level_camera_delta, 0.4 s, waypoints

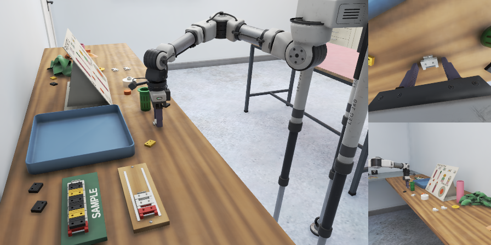R -94 485 999, 0 100 0, -21 0 98, 59. Base. Camera 501, 0 44 90, 100 0 0

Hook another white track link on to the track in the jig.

R500500500500500500460
